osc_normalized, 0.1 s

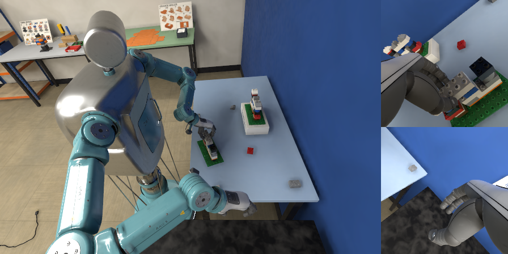R 454 -360 290, 0 0 -100, 99 15 0, 47, tips 15 16 124, 21 78 125, 4 78 125. L 360 110 122, 0 0 -100, -94 -33 0, 26, tips 15 -26 124, 21 -67 125, 4 -67 125. Base. Camera 402 -613 926, -12 70 -70, 99 6 -11

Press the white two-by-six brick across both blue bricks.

[0.000, 0.000, 0.000, 0.000, 0.000, 0.000, 0.01, 0.000, 0.000, 0.000, 0.000, 0.000, 0.000, 0.000, 0.000, 0.000, 0.006, 0.000, -0.007, 0.000, 0.000, 0.000, 0.77, 0.000, 0.000, 0.000, 0.000, 0.000, 0.000, 0.000, 0.000, 0.000, 0.000, 0.000, 0.000]
